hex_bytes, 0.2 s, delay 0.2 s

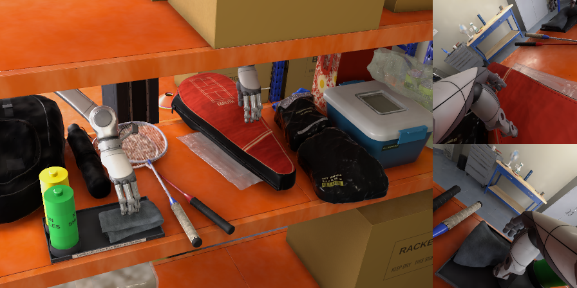R -198 981 1179, 4 100 -9, 45 -10 -89, 79, tips 11 3 134, 25 99 135, 6 99 136, -11 99 131. L 144 924 1614, 0 100 1, -28 0 96, 92, tips 10 3 134, 25 -105 136, 7 -106 136, -11 -106 131. Base. Camera 1064, 3 55 83, 100 -5 0

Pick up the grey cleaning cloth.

7ED7FF8C68008008003B78008008008008008008008008008008008008008008008008008001C3800800800800800800800800800800800800800800800
